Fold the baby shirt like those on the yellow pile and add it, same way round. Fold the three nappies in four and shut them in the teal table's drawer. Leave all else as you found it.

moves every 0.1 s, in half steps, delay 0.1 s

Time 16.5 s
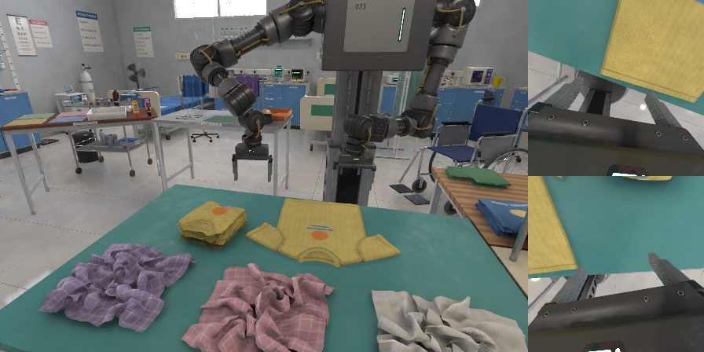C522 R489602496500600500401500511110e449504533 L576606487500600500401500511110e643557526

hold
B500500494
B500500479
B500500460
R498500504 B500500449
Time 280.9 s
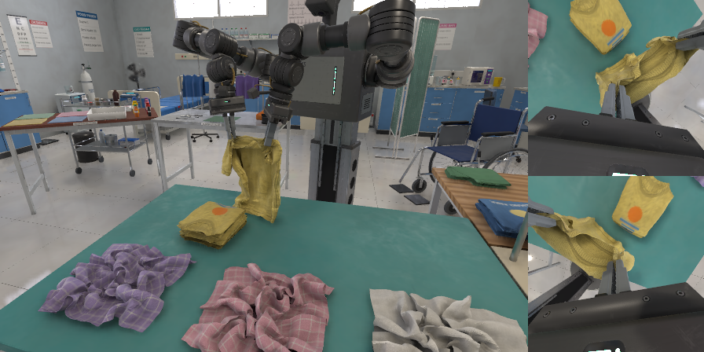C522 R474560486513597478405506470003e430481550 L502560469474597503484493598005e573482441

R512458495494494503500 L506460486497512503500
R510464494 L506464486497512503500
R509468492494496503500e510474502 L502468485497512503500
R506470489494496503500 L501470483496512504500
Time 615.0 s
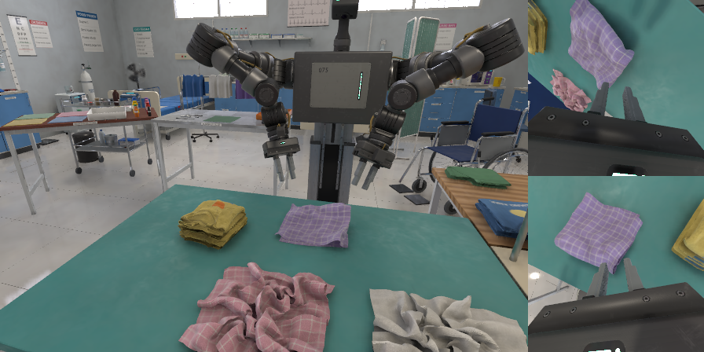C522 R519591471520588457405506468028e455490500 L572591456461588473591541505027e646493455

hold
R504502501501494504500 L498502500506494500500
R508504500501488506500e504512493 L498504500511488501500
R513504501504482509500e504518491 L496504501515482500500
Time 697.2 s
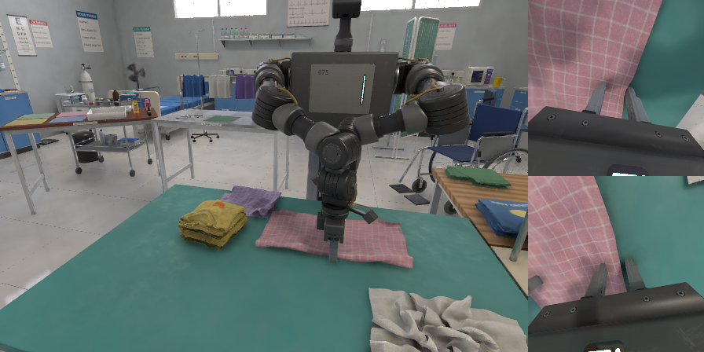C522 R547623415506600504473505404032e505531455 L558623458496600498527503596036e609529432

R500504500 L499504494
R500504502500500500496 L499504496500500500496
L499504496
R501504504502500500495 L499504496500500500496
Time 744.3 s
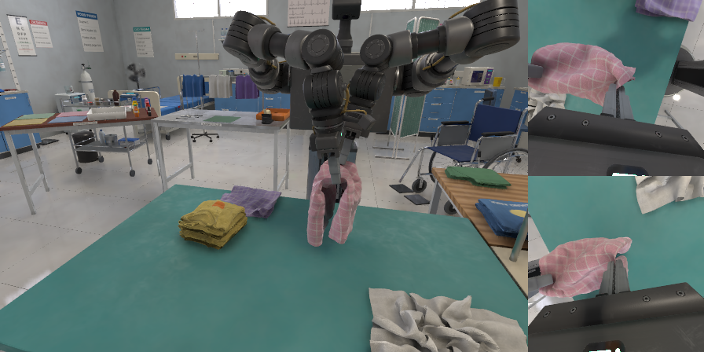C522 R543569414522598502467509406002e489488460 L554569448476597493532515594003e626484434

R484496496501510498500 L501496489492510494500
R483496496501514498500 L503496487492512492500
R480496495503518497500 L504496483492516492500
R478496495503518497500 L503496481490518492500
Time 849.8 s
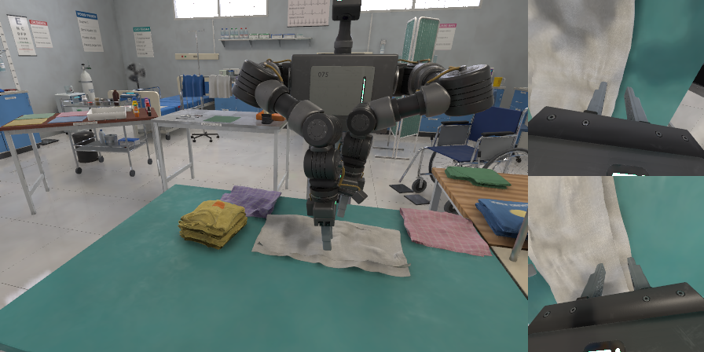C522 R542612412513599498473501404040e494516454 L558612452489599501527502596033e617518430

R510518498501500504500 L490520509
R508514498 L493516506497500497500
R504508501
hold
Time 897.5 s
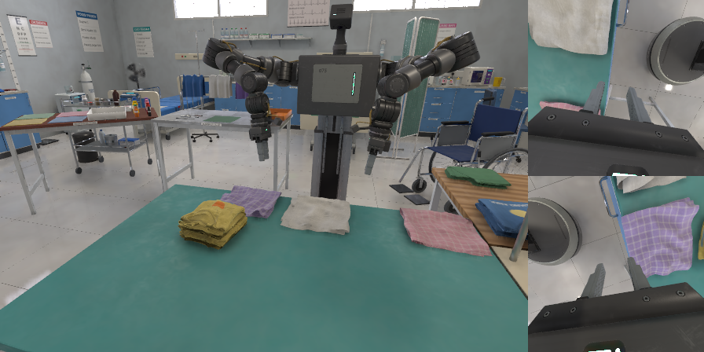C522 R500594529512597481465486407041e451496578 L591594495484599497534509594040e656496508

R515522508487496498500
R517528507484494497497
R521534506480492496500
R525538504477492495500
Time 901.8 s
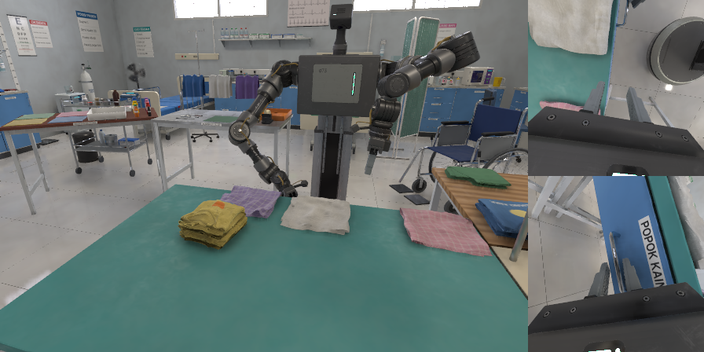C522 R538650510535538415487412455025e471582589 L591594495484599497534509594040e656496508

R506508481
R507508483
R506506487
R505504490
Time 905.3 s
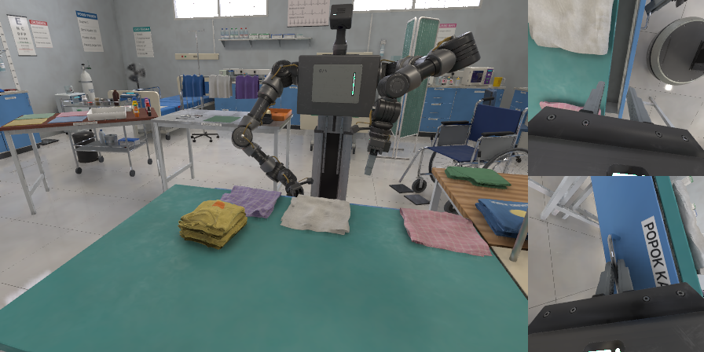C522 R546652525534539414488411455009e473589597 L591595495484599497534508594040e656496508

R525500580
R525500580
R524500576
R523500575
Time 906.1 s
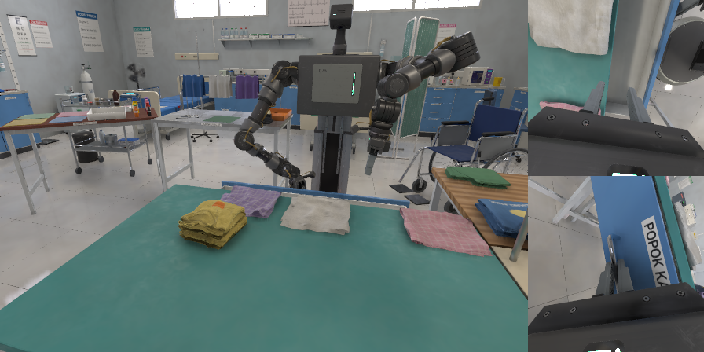C522 R551652544533539414488411456009e474595609 L591594495484599497534508594040e656496508

R517500551
R515500545
R513500538
hold
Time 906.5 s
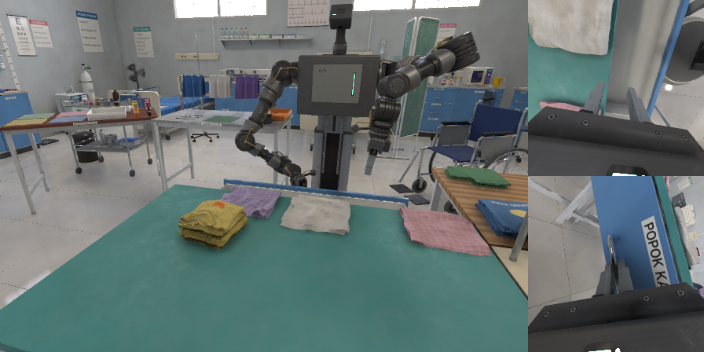C522 R553652550533538414488411456008e475597613 L591594495484599497534508594040e656496508

R510500524
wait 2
R511500526
R512500530
R511500534
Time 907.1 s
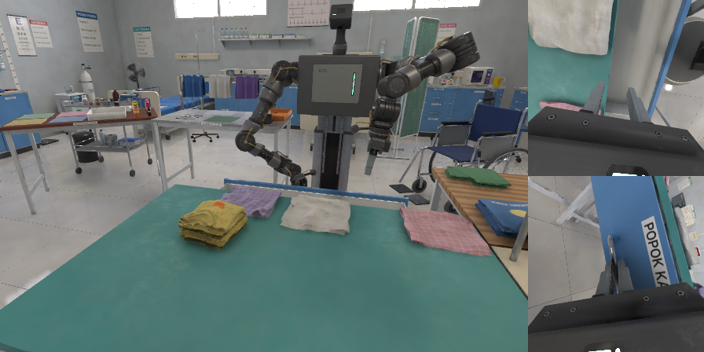C522 R553652551533538414488411456008e475597614 L591594495484599497534508594040e656496508

R511500534
R512500536
R512500536
R512500536
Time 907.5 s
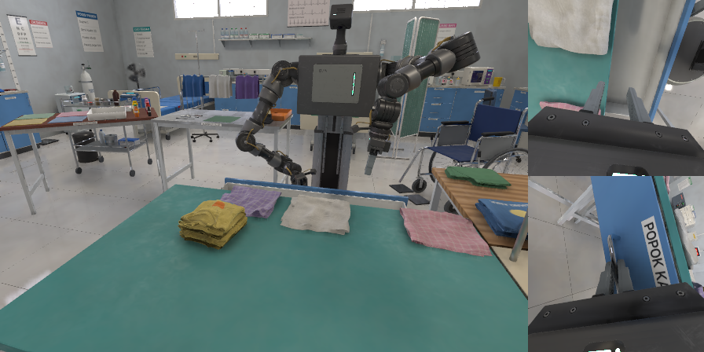C522 R554652553533538414488411456008e476598616 L591594495484599497534508594040e656496508

R511500534
R511500534
R512500536
R512500536
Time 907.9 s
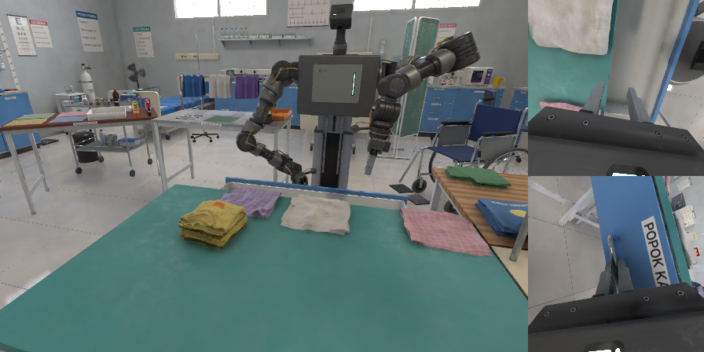C522 R554652555533538414488411456008e476598617 L591594495484599497534508594040e656496508

R512500536
R512500536
R512500536
R512500536
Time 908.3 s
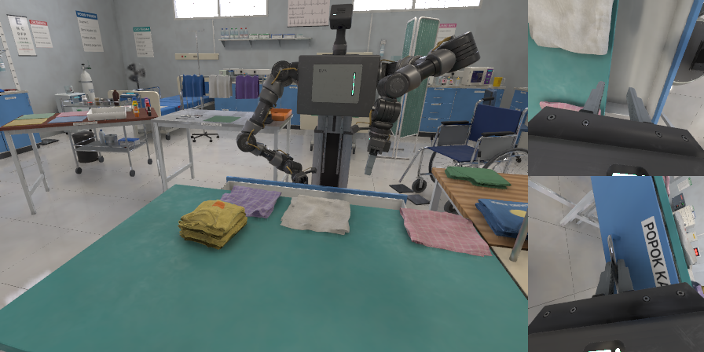C522 R555652558533538414488411456008e477599619 L591594495484599497534508594040e656496508

R511500534
R511500534e501502508
R511500534
R512500536
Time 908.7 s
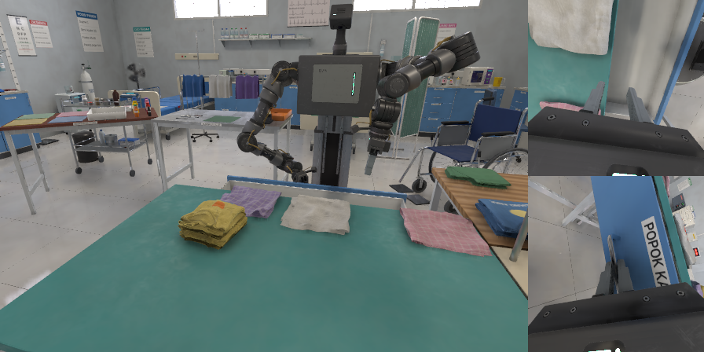C522 R556652560533538414488411456008e477599620 L591594495484599497534508594040e656496508

R512500536
R512500536
R512500536
R511500534
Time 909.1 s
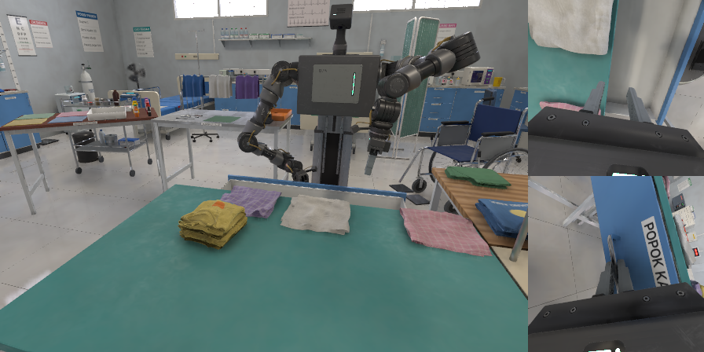C522 R556652563534538414488411456008e478600622 L591594495484599497534508594040e656496508

R511500534
R511500534
R512500536e500502525
R512500536e499502528
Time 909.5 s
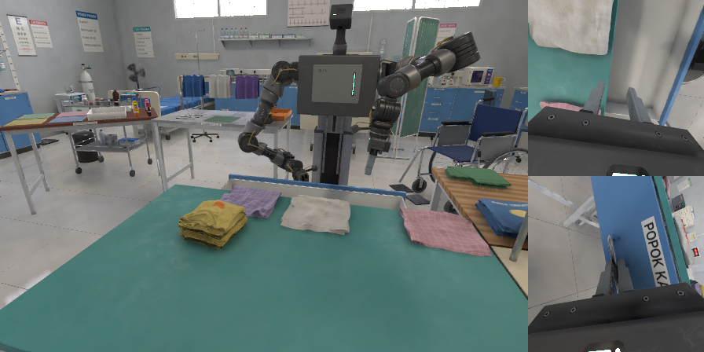C522 R557652565534538414488411456008e478601623 L591594495484599497534508594040e656496508

R512500536e499502530
R512498536e498502526
R512498536e500502525
R512498536
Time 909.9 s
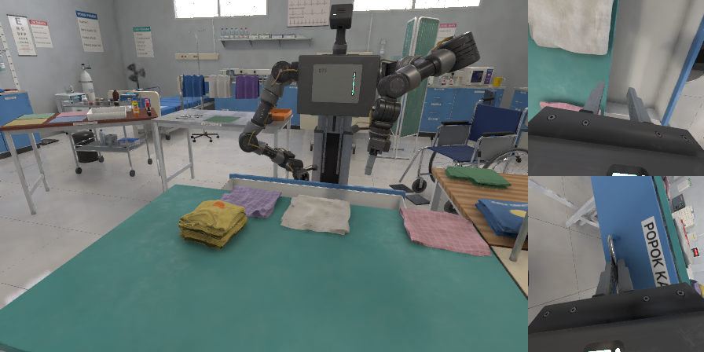C522 R558652568534538414488411456008e479601627 L591594495484599497534508594040e656496508

R511498534
R512498536
R512498536
R512498536
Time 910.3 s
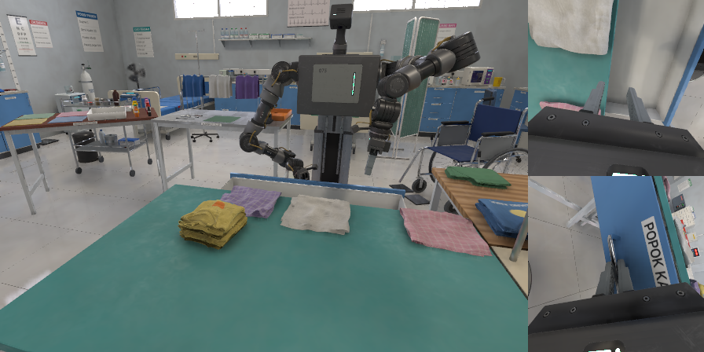C522 R558652570534538414488411456008e479602629 L591594495484599497534508594040e656496508

R511498534
R511498534
R512498536
R512498536
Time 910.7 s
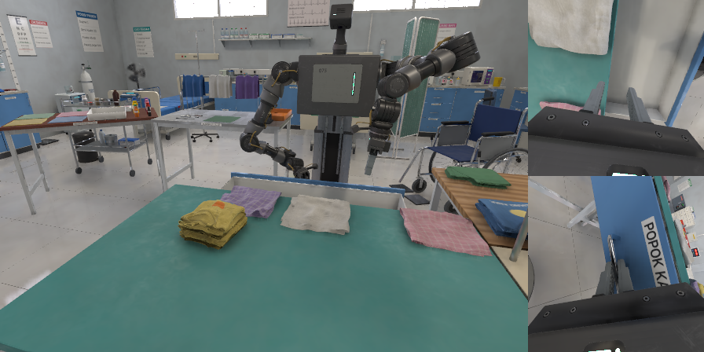C522 R559652572534538414488411456008e480602631 L591594495484599497534508594040e656496508

R512498536
R512498536
R512498536e499500528
R512498536e498500532
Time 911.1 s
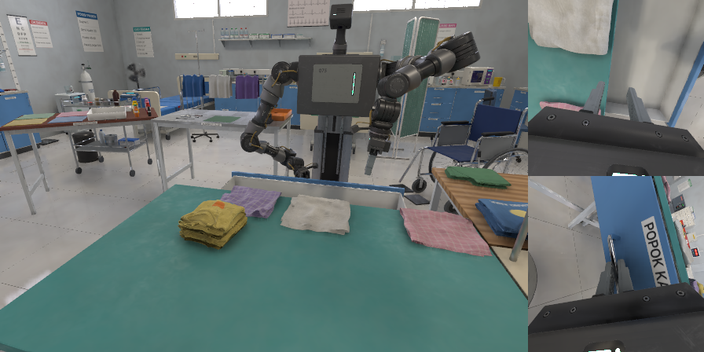C522 R559652575534538414488411456008e480602633 L591594495484599497534508594040e656496508

R512498536e498500532
R512498536
R512498536
R512498536
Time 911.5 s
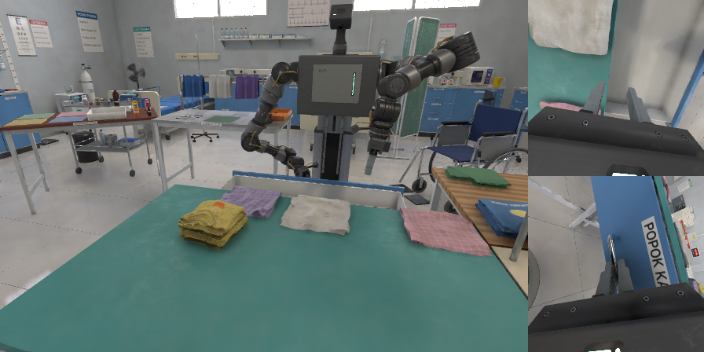C522 R560652577534538414488411456008e481603637 L591594495484599497534508594040e656496508

R511498534
R511498534
R512498536
R512498536
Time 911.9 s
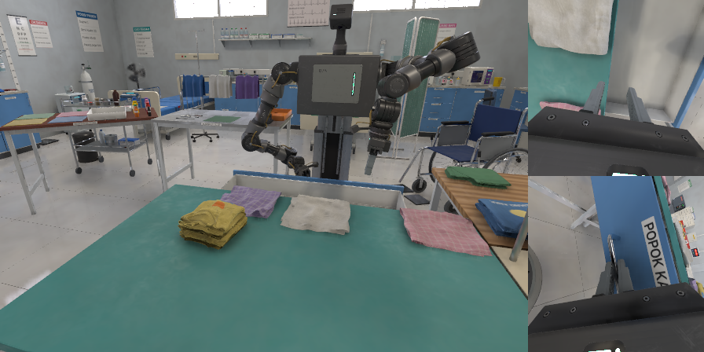C522 R561652579534538414488411456008e481603639 L591594495484599497534508594040e656496508

R512498536
R511498534
R512498536
R510498537
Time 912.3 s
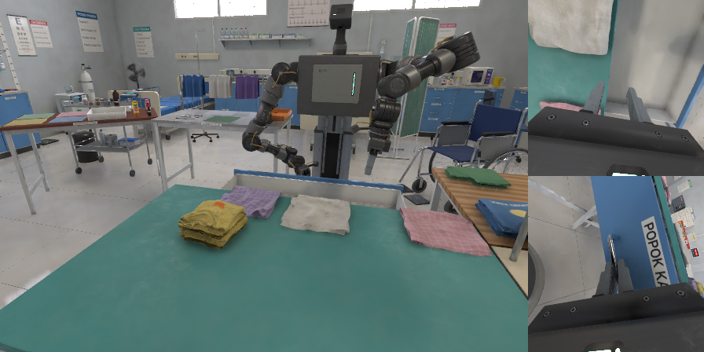C522 R561652582534538414488411456008e482603640 L591594495484599497534508594040e656496508

R512498536
R512498536e500498525
R511498532e500496525
hold
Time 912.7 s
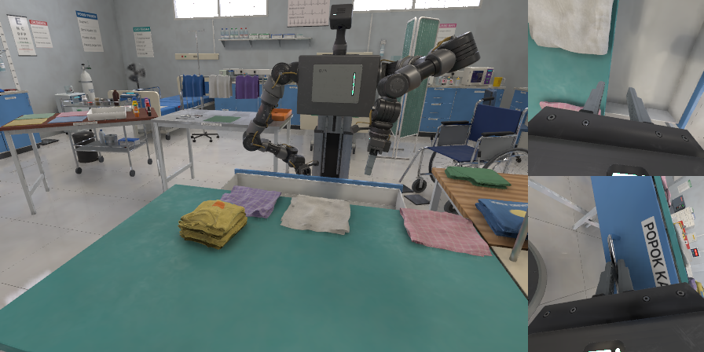C522 R562652584534538414488411456008e483603642 L591594495484599497534508594040e656496508

hold
hold
R507498521503496497500
R508500518503494495500
R507500515
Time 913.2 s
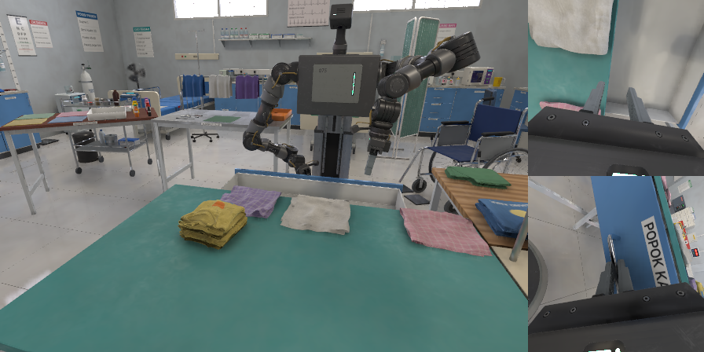C522 R562652585534539414488411455009e483603644 L591594495484599497534508594040e656496508

R506500513503494495507
hold
R506500513503496495510
R506500513501496496509
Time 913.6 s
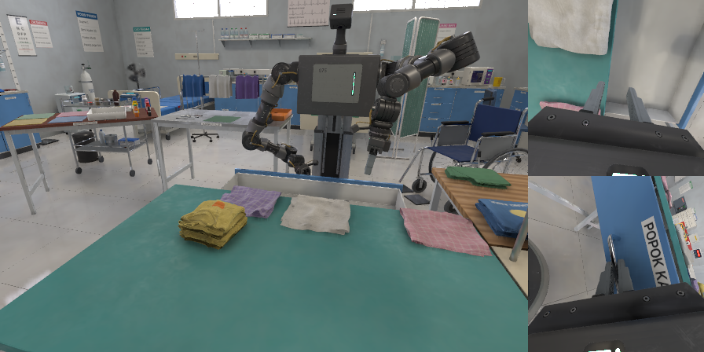C522 R563652586536539415488412454016e482603643 L591594495484599497534509594040e656496508

R501500504499498498505
hold
hold
hold
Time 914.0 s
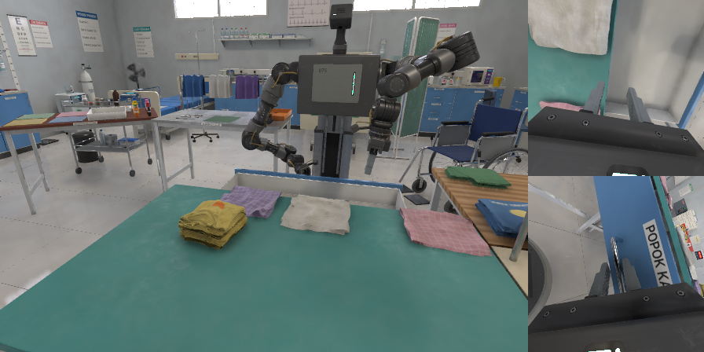C522 R563652586538538416487412454024e481602644 L591594495484599497534509594040e656496508

hold
R497498505
R496496512
R492494522
R491490528
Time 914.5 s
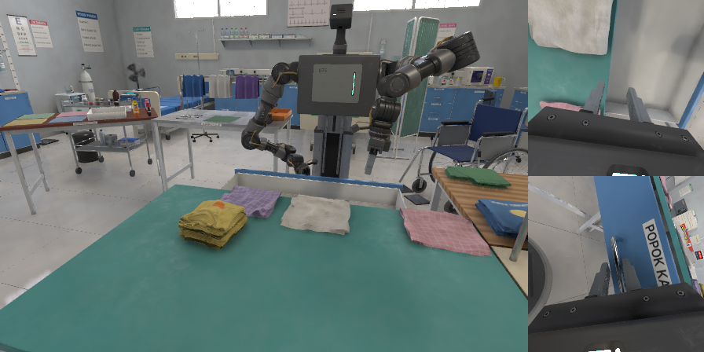C522 R563651588538538416487412454024e481602644 L591594495484599497534509594040e656496508

R489488535
R487486536 L503500501
R484484529
R486480522500500500503
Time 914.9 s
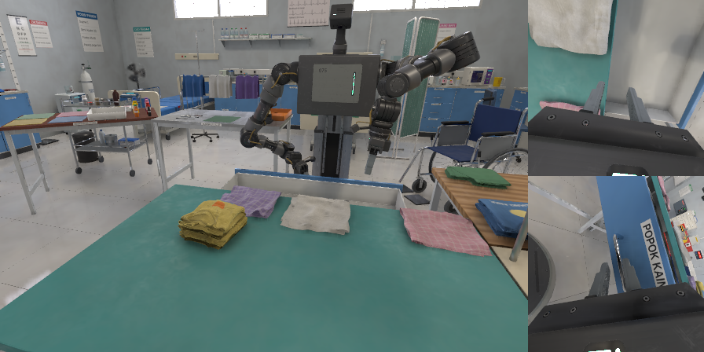C522 R560649594538538416487412454024e479600648 L592594495484599497534509594040e656496508

R487474513502500499500
R489466506503498497504
R489452498503496495500
R488442496504494494500
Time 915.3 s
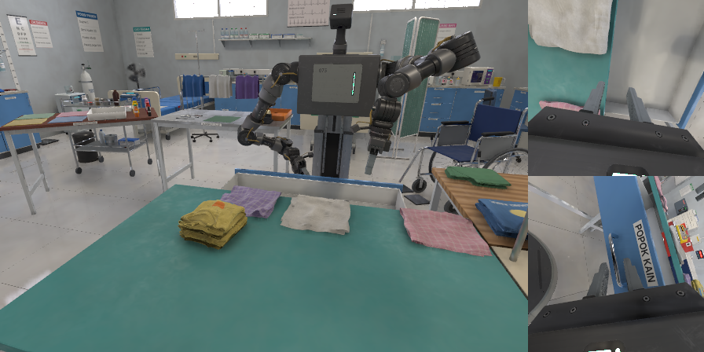C522 R558644596539539417486413453028e475598651 L592594495484599497534509594040e656496508

R487434494506494494500
R487432494508492493500
R489436491508492493500
R489442487509494495503
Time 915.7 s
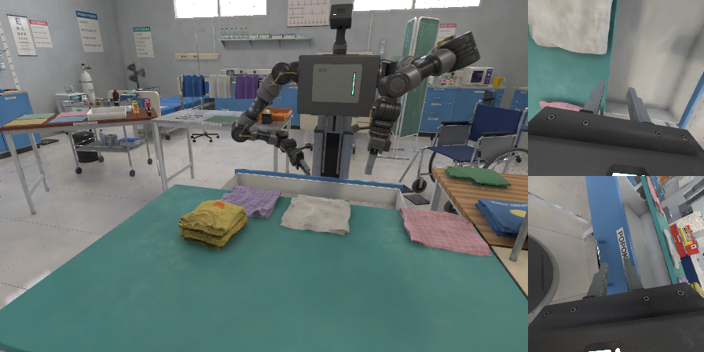C522 R556632595544541420485416448028e467593650 L592594495484599497534509594040e656496508

R489452480511496494500
R489460474511496496500
R491476480509498497500
hold
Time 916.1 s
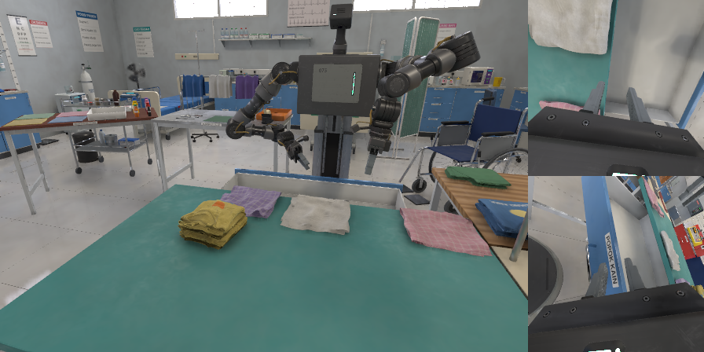C522 R553623591547546425485420442031e460588647 L592594495484599497534509594040e656496508

hold
hold
hold
hold
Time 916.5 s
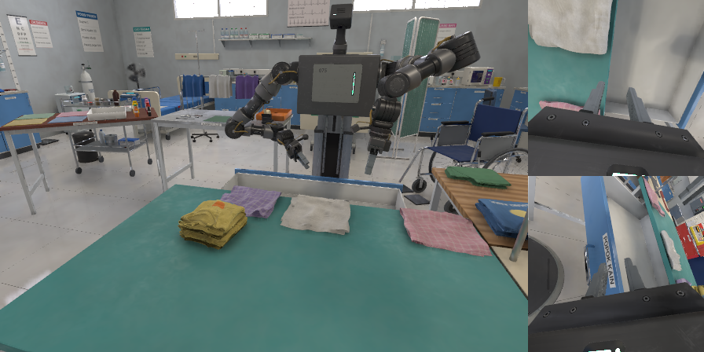C522 R553623591547546425484421441031e459587646 L592594495484599497534509594040e656496508

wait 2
R490488470506502500500
R480478439513504500500e484492446
R473470419518506498500e475482420
R474472418522504497500e467470410
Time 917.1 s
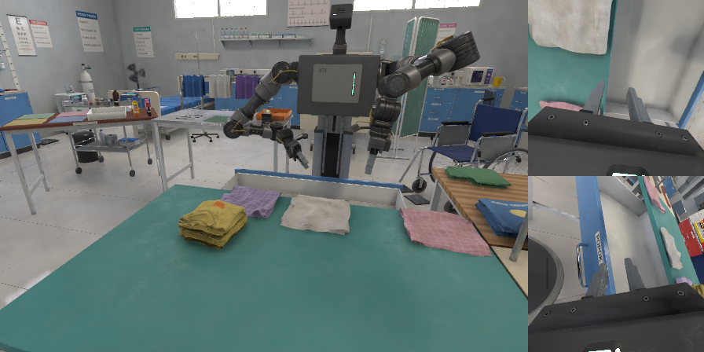C522 R551620584546550427483424437031e458586642 L592594496484599497534509594040e656496508

R477474419524504496500e462456424 L500500500
R478476421524504496500e455440418 L501500502
R480478427525504498500e455422397
R482478428523504501500e455400367
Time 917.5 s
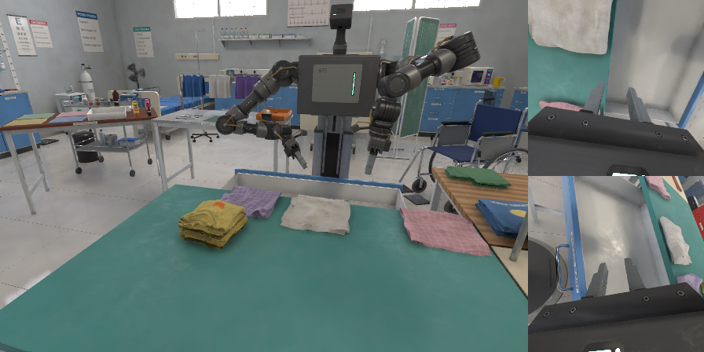C522 R547615569546559434479435427031e452579627 L592594496484599497534509594040e656496508

R485482429523504501500e465380351
R486484433524504502503e482362341
R487486435524506502500e503348334
R488486432525506504500e529342336
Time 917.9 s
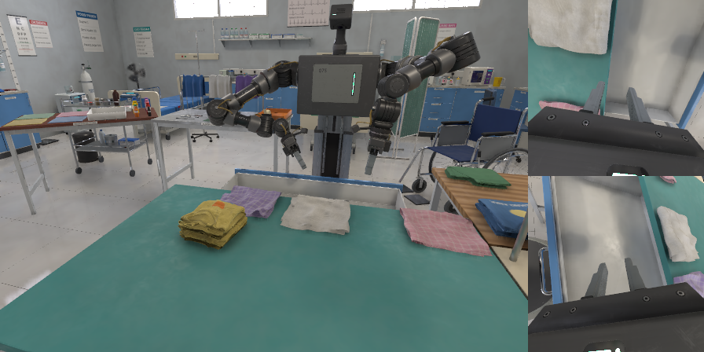C522 R544612556544568442478445419034e445559601 L592594495484599497534509594040e656496508

R488488428525506506500
R488488426527506510500 L502502499
R487488424529506511500 L497504499
R490490427529508511500 L487508498500498500500
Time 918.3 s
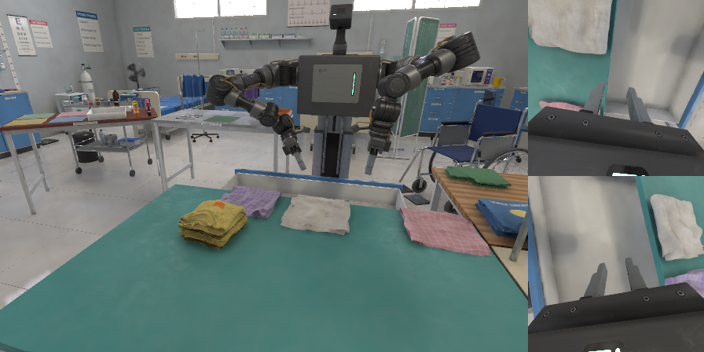C522 R542609542538578451476457413034e452531574 L592595495484599497534509594040e656496508

R490492427527508510500 L472514497502496499497
R492494433525506511500 L456522494502494499500
R492498433522506509500e554450461 L446528489504492499500
R493500437521504512500e557458462 L439534487504492499500
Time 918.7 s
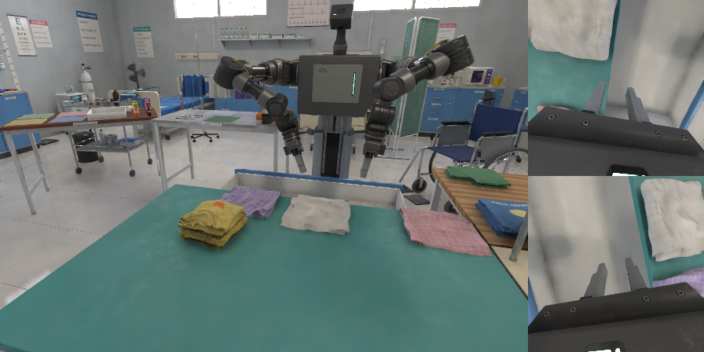C522 R540607528531588463474470408034e464513561 L586598494484599497532508595037e651498507

R495504436519504513500e557470464 L441536486502492499497
R497508435520502514500e563480462 L447536488502494499500
R497512435522504514500e566488463 L458532489
R499512435522504514500e568494464 L466530488501498497500
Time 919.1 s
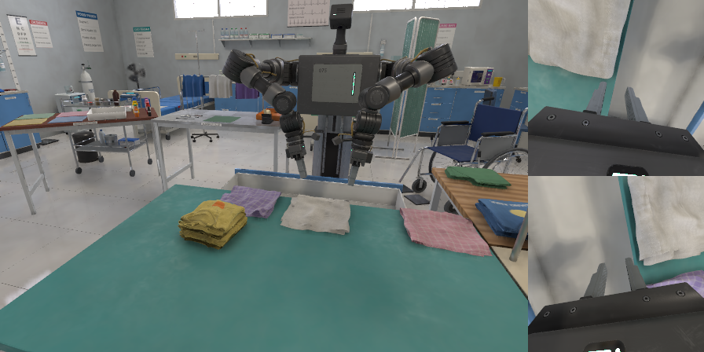C522 R539609516523594474474480405034e475507555 L576604492485599499527505596034e639504507

R500514437520504514500e573502465 L475528487
R499514441517502513500e573506467 L479526488501500496500
R499516446517502513500 L482526489501500496500
R499514454515502512500 L484526491500500494500
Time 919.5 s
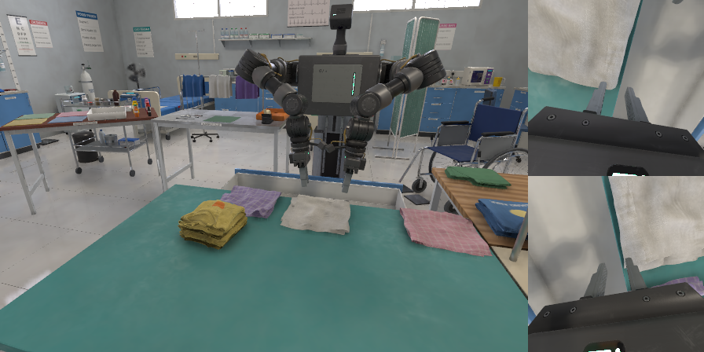C522 R538611505514598486474490404034e488507548 L571609490487599500527504596034e632509507

R502512461511502509500 L487524492
R501510470507500508500 L490518495499500496500
R500506481504500505500 L495512497
R501504491503500503500
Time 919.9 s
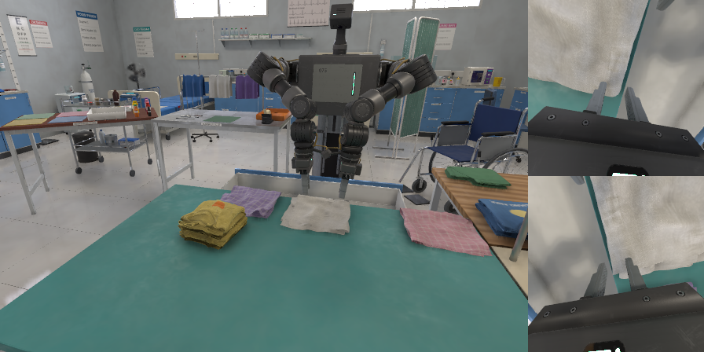C522 R539613498508599493473496404034e499510544 L568614488490600499527503596034e626513508

hold
hold
hold
R497504499499500503507 L501504497497500499507
R496508495497500505513 L505508496497500497512
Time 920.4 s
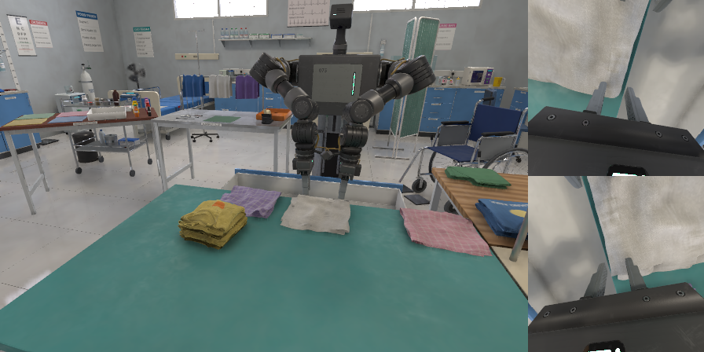C522 R539614497507600495473497404034e502511543 L568614488490600499527503596034e625513508

R496514493 L504514494496500495500
R496516493499500504513 L506516494496500495500
R496518495499500504500e508522497 L504518494
R497518497499500504500e503526497 L503518497499500496500
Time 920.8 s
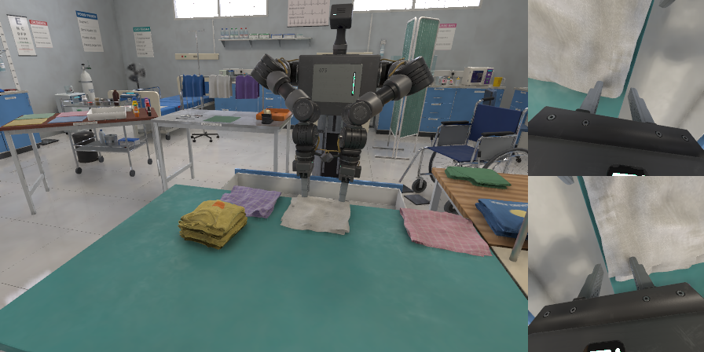C522 R538616496505600494473495404047e503512543 L569616487493600497527505596046e623514509

R499518498 L501518497
R499516498501500502500 L499516498499500498500
R498514501501500502500 L502514499
R500510500 L502510499497500499500
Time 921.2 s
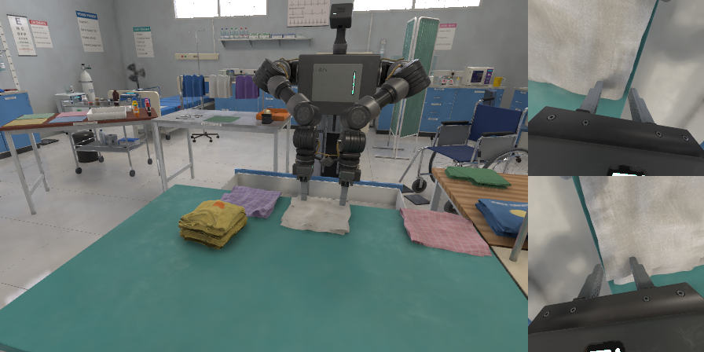C522 R537619495503600493473494404047e504516542 L569620487495600497527505596046e621517509

hold
R500502500
hold
hold
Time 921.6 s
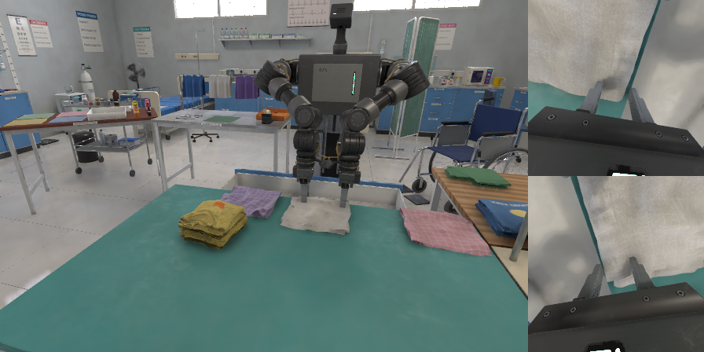C522 R537621495502600494473494404047e505517542 L570621486495600496527506596046e621518509

L500500500
L500502500
R500502500 L500504500
R500504500 L500506500
R500506500 L500506500
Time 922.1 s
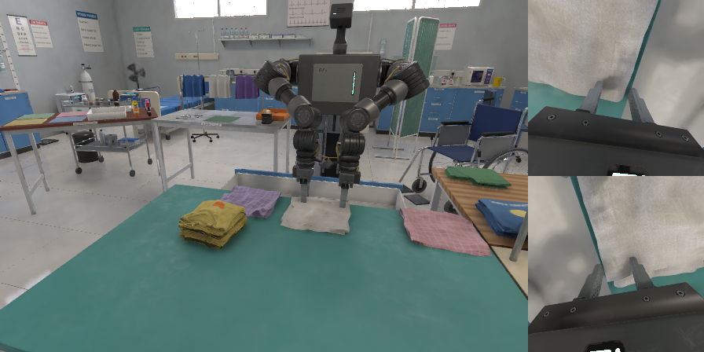C522 R537621495502600494473494404047e505517542 L570621486495600496527506596046e621518509

R500506500 L500506500
R500508500 L500506500
L500506500
R502506499 L500506500
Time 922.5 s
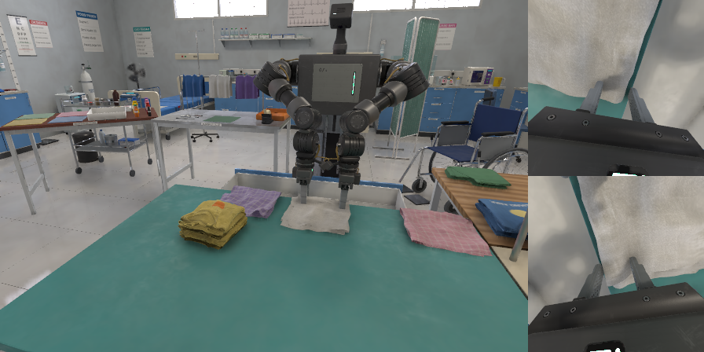C522 R537622495502600494473494404047e505518542 L570623486495600496527506596046e621519509

R502506499 L500506500
R500506500 L500506500
R500506500500500500497 L500508500
R500506500 L500506500
